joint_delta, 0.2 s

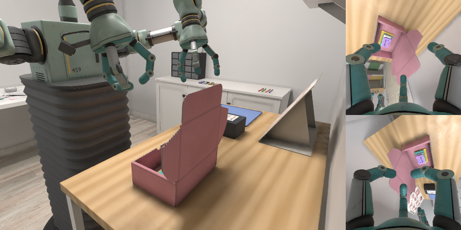R joints 111 41 -92 108 -115 96 94, 533 -152 304, 33 16 -93, -56 83 -6, 35, tips 0 -25 133, 22 13 133, -22 13 133. L joints 105 38 -84 107 -121 103 95, 533 134 305, 33 -16 -93, 54 84 5, 110, tips 0 65 147, 54 -31 147, -53 -30 147. Torso joints 361. Base. Camera 862 -453 396, -56 76 -33, 80 60 1

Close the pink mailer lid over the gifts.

R501437508411487496526499t500499500i501500500m500500500 L505470503417492489489484t500494500i491506500m510506500 B500500500
